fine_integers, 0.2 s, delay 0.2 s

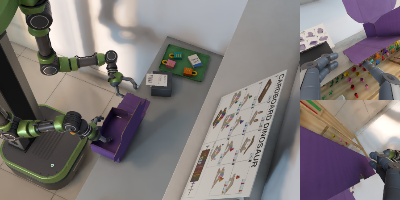R 502 5 814, 19 65 -73, -79 55 28, 94, tips 0 -56 146, 12 55 147, -12 55 147. L 512 278 786, 93 -36 -4, -33 -81 -49, 56, tips 0 37 145, 12 -36 147, -12 -36 147. Base. Camera 998 -696 2471, -18 49 -85, 91 40 4
50247,473,81449,-10664,23141,7510,9391,0,-5621,14556,1152,5475,14654,-1151,5487,14653,51234,27799,78600,-19945,9314,-20998,5585,0,3690,14544,1151,-3631,14690,-1152,-3580,14671,0,0,0

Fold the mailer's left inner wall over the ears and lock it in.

50281,370,80320,-10549,23453,7900,10892,0,-7131,14257,1151,5514,14645,-1152,5535,14643,51431,27745,79082,-19956,9303,-20969,5552,0,3684,14549,1151,-3596,14686,-1152,-3570,14677,0,5,-3
